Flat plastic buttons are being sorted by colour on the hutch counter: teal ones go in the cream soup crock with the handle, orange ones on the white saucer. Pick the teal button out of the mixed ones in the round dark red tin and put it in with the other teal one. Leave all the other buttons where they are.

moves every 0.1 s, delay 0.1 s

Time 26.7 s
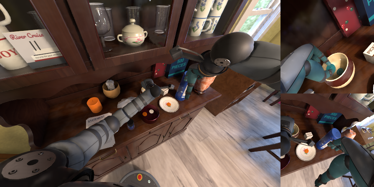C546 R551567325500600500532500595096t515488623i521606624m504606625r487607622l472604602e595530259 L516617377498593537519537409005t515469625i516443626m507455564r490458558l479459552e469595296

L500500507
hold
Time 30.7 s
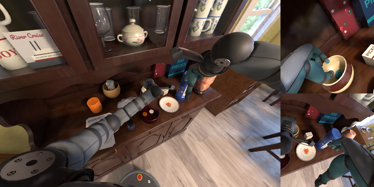C546 R551567325500600500532500595096t515488623i521606624m504606625r487607622l472604602e595530259 L519617374498592539517539410013t515473624i515434625m506457574r490460566l479460559e469596294

L512493461
L512493460
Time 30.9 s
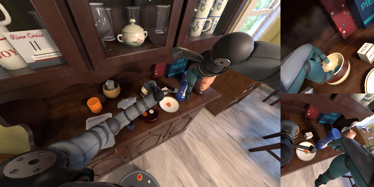C546 R551567325500600500532500595096t515488623i521606624m504606625r487607622l472604602e595530259 L521615365498592539517539410013t515473624i515434625m506457574r490460566l479460559e469599291

L511493464
L509493471
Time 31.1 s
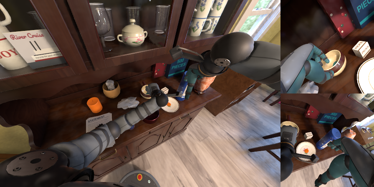C546 R551567325500600500532500595096t515488623i521606624m504606625r487607622l472604602e595531259 L525613356498592539517539410013t515473624i515434625m506457574r490460566l479460559e470601289

L507495478e505501498
L504496485
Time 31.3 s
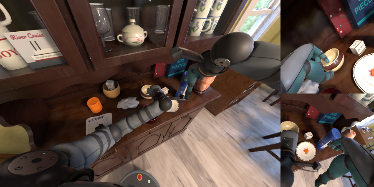C546 R551567325500600500532500595096t515488623i521606624m504606625r487607622l472604602e595531259 L526613353498592539517539410013t515473624i515434625m506457574r490460566l479460559e471602288

L501497492
hold
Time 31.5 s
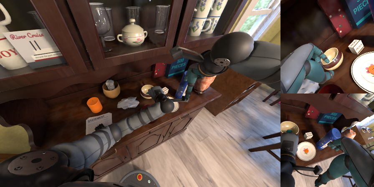C546 R551567325500600500532500595096t515488623i521606624m504606625r487607622l472604602e595530259 L526612351498592539517539410013t515473624i515434625m506457574r490460566l479460559e472601288

hold
hold
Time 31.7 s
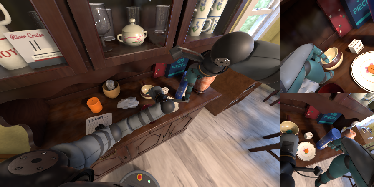C546 R551567325500600500532500595096t515488623i521606624m504606625r487607622l472604602e595530259 L526612351498592539517539409013t515473624i515434625m506457574r490460566l479460559e472601288

hold
hold
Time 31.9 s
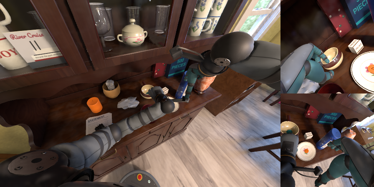C546 R551567325500600500532500595096t515488623i521606624m504606625r487607622l472604602e595530259 L526612351498592539517539409013t515473624i515434625m506457574r490460566l479460559e472601288

hold
hold
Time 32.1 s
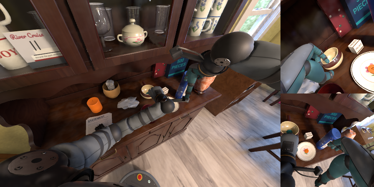C546 R551567325500600500532500595096t515488623i521606624m504606625r487607622l472604602e595530259 L526612351498592539517539409013t515473624i515434625m506457574r490460566l479460559e472601288

hold
hold
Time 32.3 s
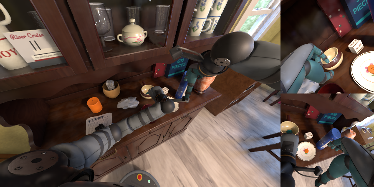C546 R551567325500600500532500595096t515488623i521606624m504606625r487607622l472604602e595530259 L526612351498592539517539409013t515473624i515434625m506457574r490460566l479460559e472601288

done
